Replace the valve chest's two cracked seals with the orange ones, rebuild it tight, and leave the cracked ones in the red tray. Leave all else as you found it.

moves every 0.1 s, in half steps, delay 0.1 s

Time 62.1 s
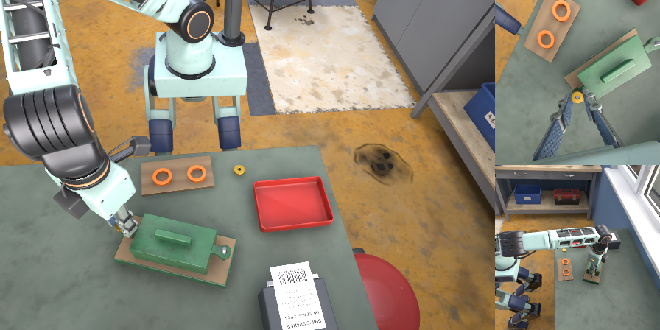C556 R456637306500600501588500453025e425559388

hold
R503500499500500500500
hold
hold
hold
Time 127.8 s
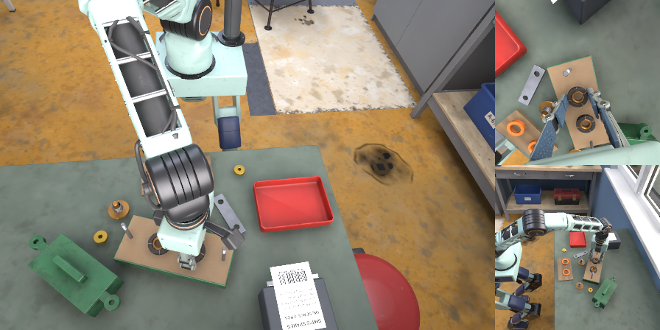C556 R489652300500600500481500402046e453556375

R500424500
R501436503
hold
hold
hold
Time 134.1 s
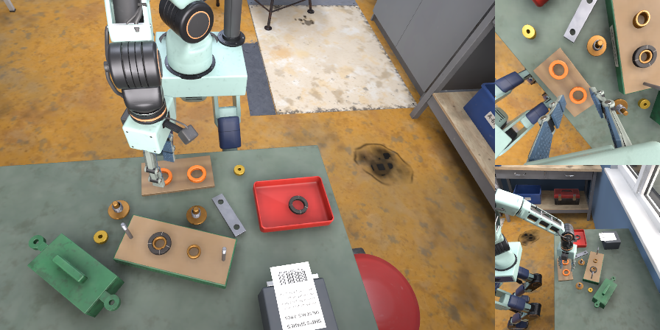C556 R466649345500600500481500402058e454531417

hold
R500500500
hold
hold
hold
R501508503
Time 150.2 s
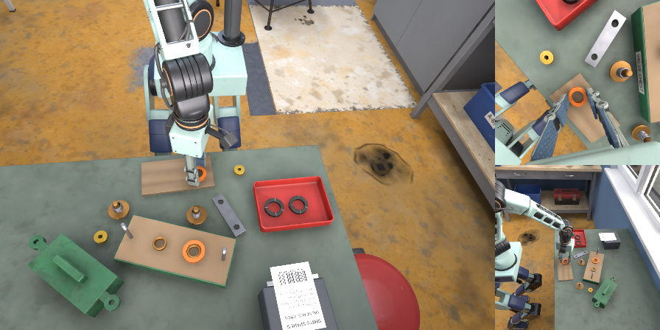C556 R485657349500600500481500402039e457532411

hold
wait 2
R498488499
R496472494
R491460469
R482460439
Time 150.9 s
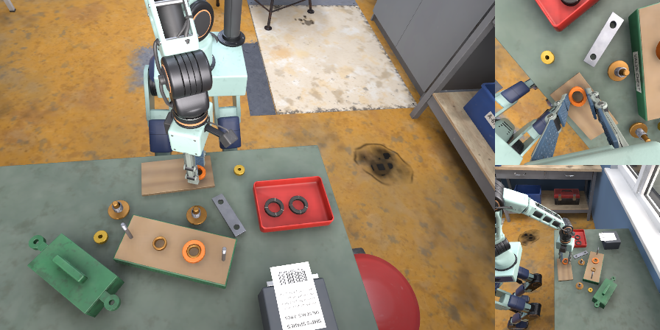C556 R484654348500600500481500402039e457531413

R473470417
R470478406500502500500
R471482402
R471484402
R469484403
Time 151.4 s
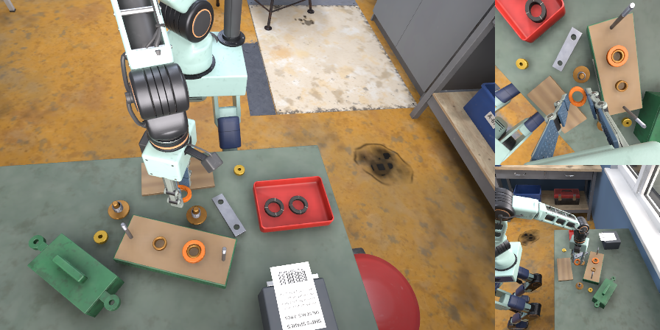C556 R478646327501600501480501402039e451538401

R470488406e481548436
R476502420e484546443
R484518444e491538455
R491524469
R497522487
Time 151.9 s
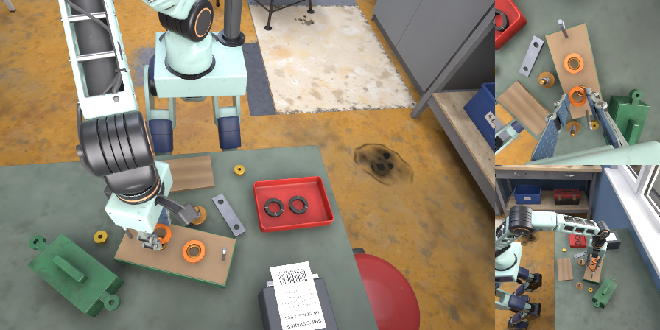C556 R471645304500600501480501402039e446550384

R501512498
hold
hold
hold
hold
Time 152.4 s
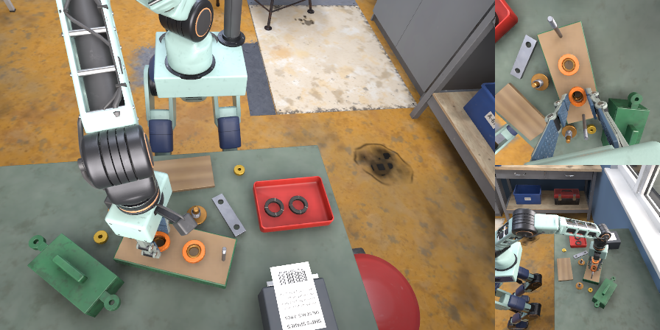C556 R471648303500600500481500402039e446552383

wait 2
R499504502
R499508502500500500507
hold
R500504500
hold
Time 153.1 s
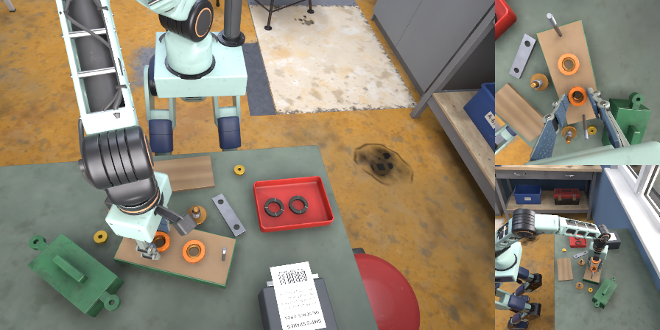C556 R471649303500600500480500402046e446552383

hold
R500504500
R500508500
R500512500
R500510500500500500512
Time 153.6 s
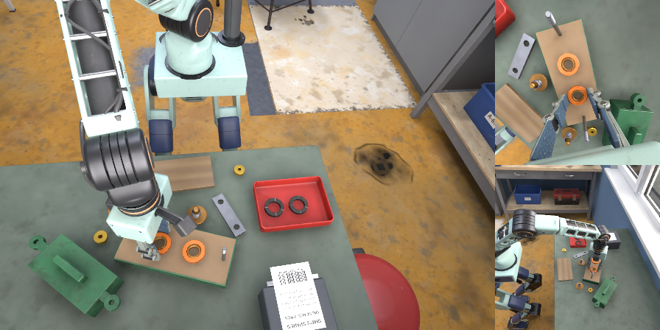C556 R471650303500600500480500402046e446552382

R500506500
hold
hold
hold
hold
R500486500
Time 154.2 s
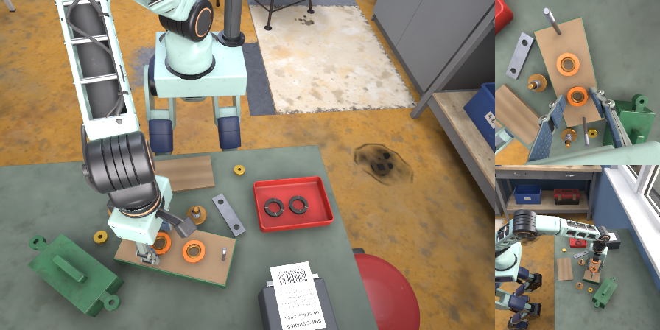C556 R471651303500600500480500402058e445552382

R503472504500500500472
R512466515
R525470531
R544480550
R558490563
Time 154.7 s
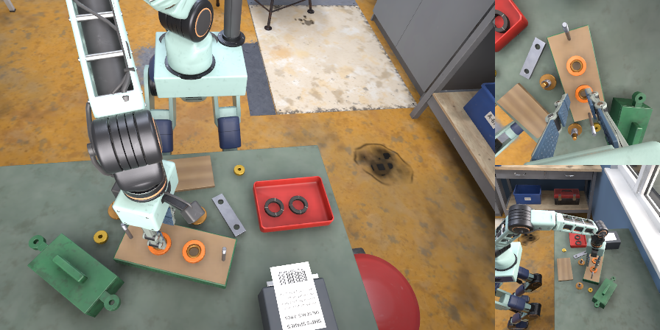C556 R475645308500600500480500402032e447548386

R557496565
R546498555
R533500537
R519500521
R509500509
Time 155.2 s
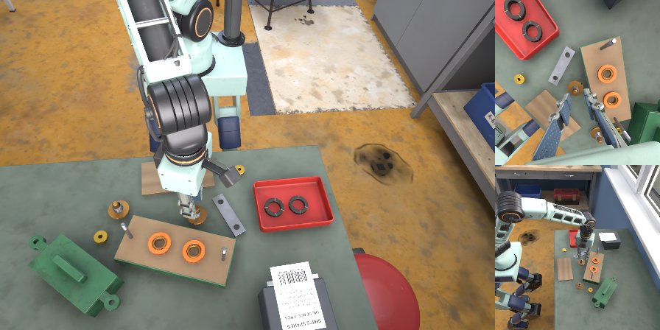C556 R487644322500600499480499402030e453540395

hold
hold
hold
hold
R500510500
R500520500
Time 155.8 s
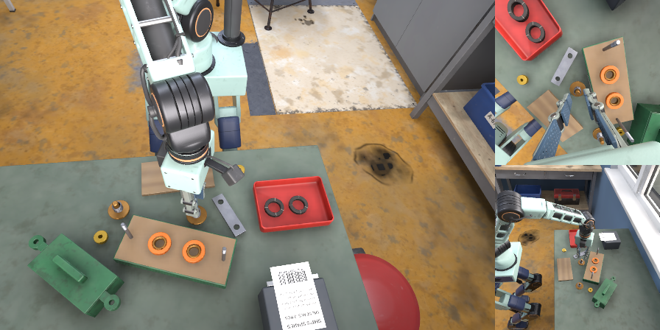C556 R487644322500600500480500402030e453540396

R500526500
R499528502
R502524501
R502518501
hold
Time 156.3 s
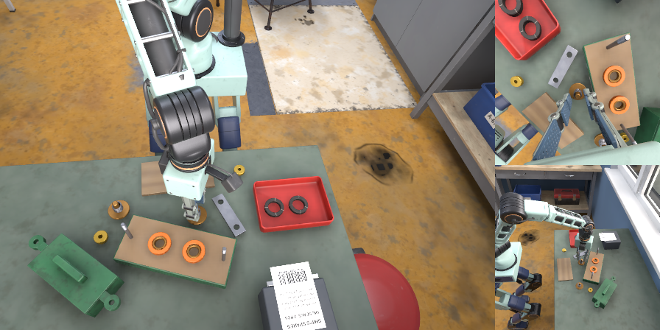C556 R487650322500600500480500402030e453542393

hold
hold
R500500500500500500470
hold
hold
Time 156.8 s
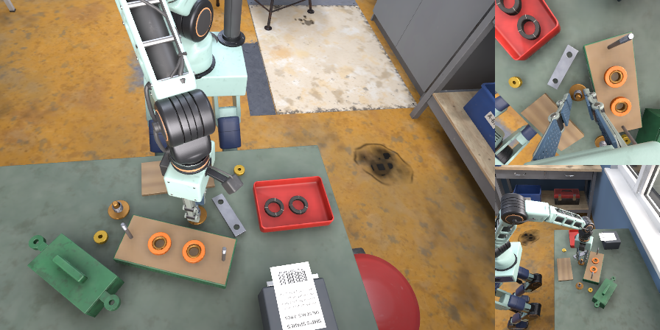C556 R487651323500600500480500402028e453542393

hold
hold
hold
hold
hold
